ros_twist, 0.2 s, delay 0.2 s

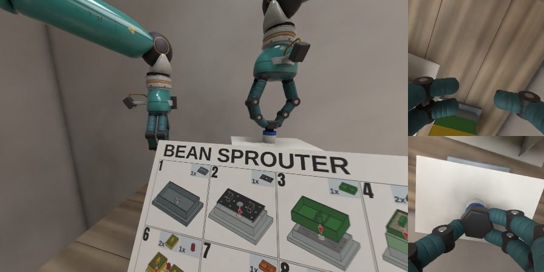R 520 -132 288, 0 1 -100, -12 99 1, 20, tips 0 -19 144, 12 19 146, -12 15 145. L 546 131 212, 0 0 -100, 99 14 0, 33, tips 0 26 129, 12 -24 131, -12 -24 131. Base. Camera 201 4 315, 98 5 -20, 5 -100 0

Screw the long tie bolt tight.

right_twist: {linear: {x: 0.000, y: 0.000, z: 0.000}, angular: {x: 0.00, y: 0.00, z: 0.00}}
right_gripper: {position: 0.005}
right_thumb: {thumb_x: 0.000, thumb_y: -0.090, thumb_z: 0.048}
right_index: {index_x: 0.000, index_y: 0.074, index_z: 0.035}
right_middle: {middle_x: 0.000, middle_y: 0.041, middle_z: 0.022}
left_twist: {linear: {x: 0.000, y: 0.000, z: 0.000}, angular: {x: 0.00, y: 0.00, z: 0.00}}
left_gripper: {position: 0.033}
left_thumb: {thumb_x: 0.000, thumb_y: 0.000, thumb_z: 0.000}
left_index: {index_x: 0.000, index_y: 0.000, index_z: 0.000}
left_middle: {middle_x: 0.000, middle_y: 0.000, middle_z: 0.000}
cmd_vel: {linear: {x: 0.000, y: 0.000}, angular: {z: 0.00}}
